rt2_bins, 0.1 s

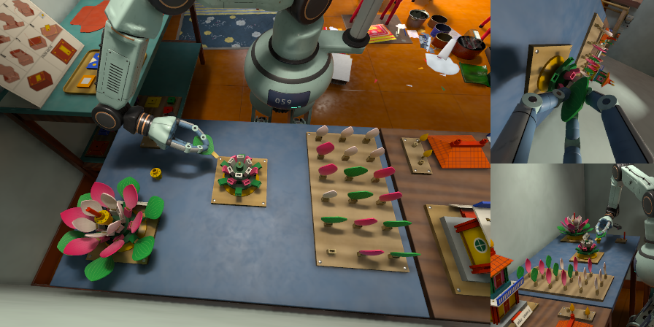R 315 -257 102, 9 91 -39, 17 37 91, 0, tips 0 -11 146, 6 4 147, -5 3 147. Base. Camera 687 -99 652, -50 -5 -86, -7 100 -1

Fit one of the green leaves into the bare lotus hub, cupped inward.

0 125 127 120 130 128 125 255 128 128 128 128 128 128 128 128 128 128 128 128
